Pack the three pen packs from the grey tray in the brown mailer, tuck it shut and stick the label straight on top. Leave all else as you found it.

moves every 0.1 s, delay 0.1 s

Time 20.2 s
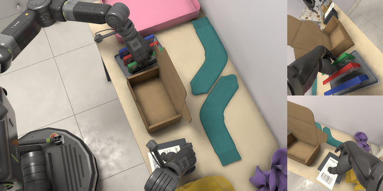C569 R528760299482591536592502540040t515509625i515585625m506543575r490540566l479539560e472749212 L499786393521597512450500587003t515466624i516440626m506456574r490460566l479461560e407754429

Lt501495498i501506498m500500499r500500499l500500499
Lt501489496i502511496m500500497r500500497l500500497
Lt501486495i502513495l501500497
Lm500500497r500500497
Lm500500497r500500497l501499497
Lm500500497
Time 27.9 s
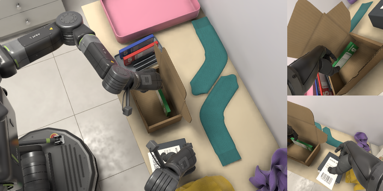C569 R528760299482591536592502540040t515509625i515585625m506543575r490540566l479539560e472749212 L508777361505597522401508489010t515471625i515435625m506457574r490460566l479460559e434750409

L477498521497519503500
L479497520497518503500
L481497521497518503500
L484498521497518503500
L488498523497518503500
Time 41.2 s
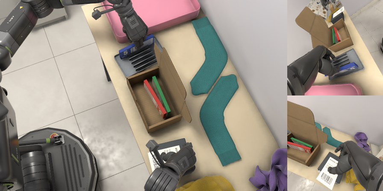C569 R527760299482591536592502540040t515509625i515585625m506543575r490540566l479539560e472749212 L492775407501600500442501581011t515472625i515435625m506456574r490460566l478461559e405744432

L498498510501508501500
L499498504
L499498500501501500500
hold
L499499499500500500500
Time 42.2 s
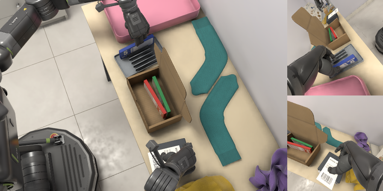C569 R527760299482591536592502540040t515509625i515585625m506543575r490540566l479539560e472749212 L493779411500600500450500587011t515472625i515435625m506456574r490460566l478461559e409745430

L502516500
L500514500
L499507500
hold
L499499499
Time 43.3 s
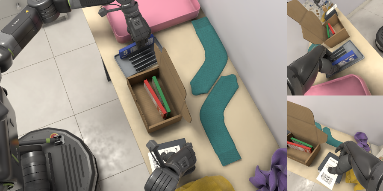C569 R528760299482591536592502540040t515509625i515585625m506543575r490540566l479539560e472749212 L494786412500600500450500587002t515466625i516440627m506456574r490460566l478461559e410748429

Lt501491497i502509496m500500498r500499498l501500499
Lt502485494i503514494m500500497r500500497l501500497
Lm500500497
L499498499t501484494i502516494m500500497r500500497l501499497
Lt501485495m500500497r500500497
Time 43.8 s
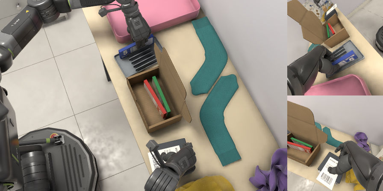C569 R528760299482591536592502540040t515509625i515585625m506543575r490540566l479539560e472749212 L494786412500600500450500587000t515464624i517442626m506456571r490460563l479461556e410748429

Lm500500497l500499498
Lm500500497r500499497l500500498
hold
Lm500500497r500499497l500499498
hold
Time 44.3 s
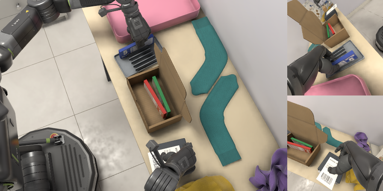C569 R527760299482591536592502540040t515509625i515585625m506543575r490540566l479539560e472749212 L494786412500600500450500587000t515464624i516442626m506456567r490459559l479460553e410748429

L499498498m500500497r500499498l500499498
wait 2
Lm500499499r500499499l500499500
hold
L500496499e502495500
L500486499
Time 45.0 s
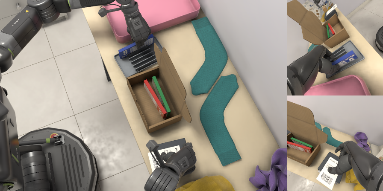C569 R528760299482591536592502540040t515509625i515585625m506543575r490540566l479539560e472749212 L494785412500600500450500587001t515464624i516442626m506455563r490458556l478458551e410748429

L499473499
L500462497500495500500
L501457494500490500500
L502460488500485500500
L502468482500482500500
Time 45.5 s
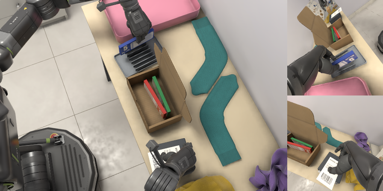C569 R527760299482591536592502540040t515509625i515585625m506543575r490540566l479539560e472749212 L495772411500600500445500583001t515464624i516442626m506455563r490457556l478458551e410742430

L503481475500480499500
L503492470500480499500
L503498468499480499500e496496502
L503499467499480499500
L503499467500480499500
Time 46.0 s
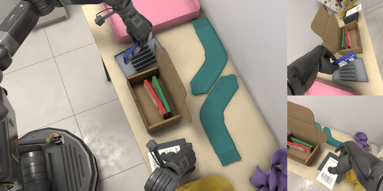C569 R527760299482591536592502540040t515509625i515585625m506543575r490540566l479539560e472749212 L497764398501600500420501560001t515464624i516442626m506455563r490457556l478458551e407739431

L503500467500480500500
L504499467499480499500
L503500467499480499500
L503500467500480499500
L503500467500480500500
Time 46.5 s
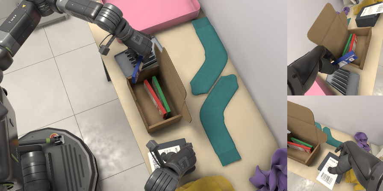C569 R528760299482591536592502540040t515509625i515585625m506543575r490540566l479539560e472749212 L499764382502600500404502529001t515464624i516442626m506455563r490457556l478458551e411738430

L503499467500480500500
L503500467499479499500
L503500467500480499500e529494479
L503500468500480499500
L503499468500480500500
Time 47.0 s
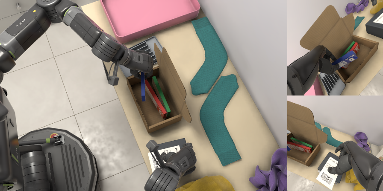C569 R528760299482591536592502540040t515509625i515585625m506543575r490540566l479539560e472749212 L501765367503600500400503496001t515464624i516442626m506455563r490457556l478458551e424736421

L502500469500481500500
L502499474500484499500
L501499481500488499500
L500499491500493500500
hold
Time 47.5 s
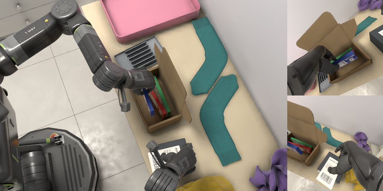C569 R528760299482591536592502540040t515509625i515585625m506543575r490540566l479539560e473749212 L503765351504600502407504464001t515464624i516442626m506455563r490457556l478458551e437734408

L499499500
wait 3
L499499501
hold
hold
L498499501
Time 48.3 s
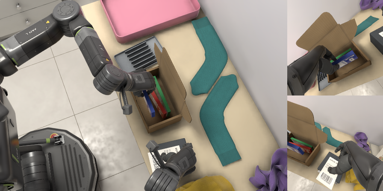C569 R528760299482591536592502540040t515509625i515585625m506543575r490540566l479539560e473749212 L503765351503600502408504462001t515464624i516442626m506455563r490457556l478458551e438734407

hold
hold
hold
L501511501
L502523501
L503532502e498515502
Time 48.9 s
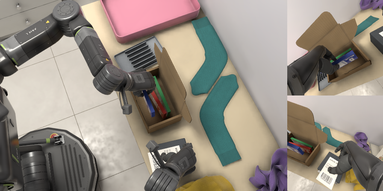C569 R528760299482591536592502540040t515509625i515585625m506543575r490540566l479539560e473749212 L503767351503600502408504462001t515464624i516442626m506455563r490457556l478458551e438735407

L503530502e497513502
L501526502
L500520501
L500518501
L500516500t502489497i502512496
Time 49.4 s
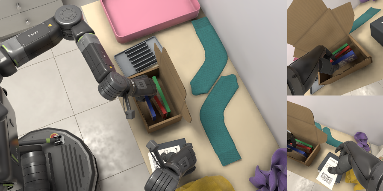C569 R528760299482591536592502540040t515509625i515585625m506543575r490540566l479539560e472749212 L505781351503600502408504462001t515464624i516442626m506455563r490457556l478458551e437742408

L499510501t501496499i501504499
Lt500501500i500499500
Lt500501500i500499500
L499498500t500502500i500498500
Lt500502500
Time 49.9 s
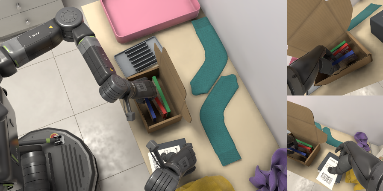C569 R528760299482591536592502540040t515509625i515585625m506543575r490540566l479539560e472749212 L505786352503600502408504462004t515466625i516440626m506455563r490457556l478458551e437745408

Lt500503500i499497500
Lm500500502r500501501l500501501
Lm500499504r500503503l500500503
Lm500502506r500502506l501502505
Lm500501504l500501503
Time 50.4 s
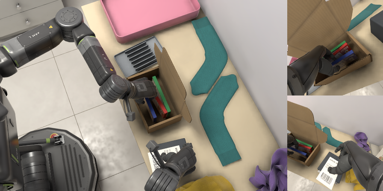C569 R528760299482591536592502540040t515509625i515585625m506543575r490540566l479539560e472749212 L505786352503600502408504462009t515469625i515437626m506454565r490459557l478458552e437744408

Lm500503505r500500503l501502503
Lm500500505r500500502l501502503
Lm500501504r500500502
Lm500500502r500500502l500500502
Lm500500501r500500502
